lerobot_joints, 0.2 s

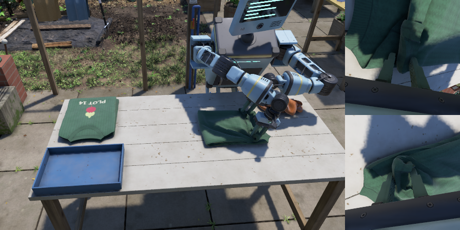R joints 139 -9 -123 55 -68 89 56, 591 -21 838, 0 -35 -94, 0 -94 35, 29. L joints 113 28 -83 122 81 -70 -86, 396 -22 838, 1 -46 -89, -1 -89 46, 29. Torso joints 307. Base. Camera 1606 -502 1798, -78 5 -63, 6 100 0
{"right_j1.pos": 138.8, "right_j2.pos": -9.0, "right_j3.pos": -122.5, "right_j4.pos": 55.0, "right_j5.pos": -67.8, "right_j6.pos": 89.3, "right_j7.pos": 56.1, "right_grip.pos": 26, "left_j1.pos": 112.9, "left_j2.pos": 27.6, "left_j3.pos": -82.6, "left_j4.pos": 122.4, "left_j5.pos": 81.1, "left_j6.pos": -69.8, "left_j7.pos": -86.3, "left_grip.pos": 26, "t1.pos": 307.4, "forward.pos": 0.0, "left.pos": 0.0, "turn_left.pos": 0.0}

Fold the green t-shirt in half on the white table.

{"right_j1.pos": 138.8, "right_j2.pos": -7.6, "right_j3.pos": -121.5, "right_j4.pos": 56.2, "right_j5.pos": -67.3, "right_j6.pos": 87.9, "right_j7.pos": 56.0, "right_grip.pos": 27, "left_j1.pos": 114.7, "left_j2.pos": 25.8, "left_j3.pos": -83.2, "left_j4.pos": 121.4, "left_j5.pos": 82.1, "left_j6.pos": -72.8, "left_j7.pos": -85.3, "left_grip.pos": 27, "t1.pos": 307.4, "forward.pos": 0.0, "left.pos": 0.1, "turn_left.pos": 0.0}
